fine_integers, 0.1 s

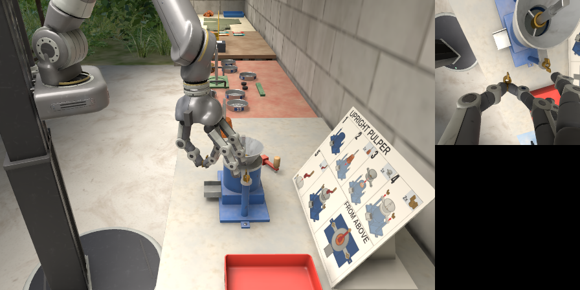R 333 -430 198, 4 -4 -100, 71 -70 6, 0, tips 0 -12 175, 30 95 175, 0 9 178, -30 96 175. Camera 78 -1076 623, 36 80 -48, 91 -41 0
33253,-42962,19837,28464,11922,371,0,0,-1215,17517,3034,9549,17525,0,914,17774,-3034,9552,17523

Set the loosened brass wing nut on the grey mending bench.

30252,-45287,15292,29051,10333,289,0,0,53,16937,3034,9509,17543,0,-1173,16728,-3034,9511,17541
